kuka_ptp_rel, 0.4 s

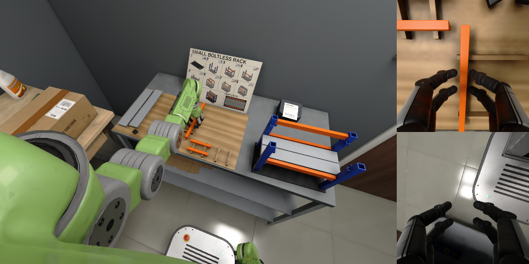R joints -20 -9 -11 53 151 45 95, 158 -220 516, -1 -21 -98, -31 93 -19, 40, tips 18 -28 147, 18 28 147, -18 28 147, -18 -28 147. L joints 6 41 12 34 148 104 50, 647 253 866, 0 0 -100, 3 100 0, 20, tips 18 18 147, 18 -18 147, -18 -18 146, -18 19 147. Torso joints 789. Base. Head 20 55. Camera 101 25 1625, 54 20 -82, 34 -94 0

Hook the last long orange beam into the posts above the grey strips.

R: GRIP(39.8)
L: GRIP(8.6)
L: SET_thumb({thumb_x 0.0, thumb_y -6.8, thumb_z 0.6})
L: SET_index({index_x 0.0, index_y 4.9, index_z 0.2})
L: SET_middle({middle_x 0.0, middle_y 5.3, middle_z -0.1})
L: SET_ring({ring_x 0.0, ring_y -6.5, ring_z 0.7})
